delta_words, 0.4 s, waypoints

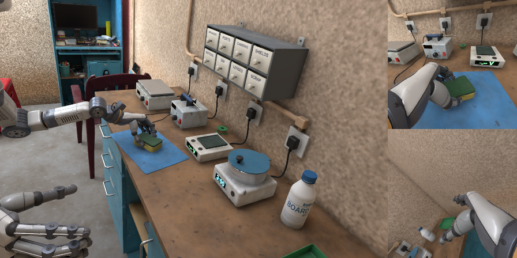R -146 324 296, 87 11 48, 49 -12 -87, 96, tips 15 -12 123, 21 106 124, 4 106 125, -13 107 122, -28 104 102. L -116 548 890, 55 82 -18, -53 18 -83, 50, tips 16 -11 124, 21 -76 126, 4 -76 126, -13 -72 122, -27 -73 110. Camera 583, 5 48 88, 99 -11 0

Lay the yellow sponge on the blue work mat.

L right 0 open 21t499510500i500484500m501484500r500483500l500482499
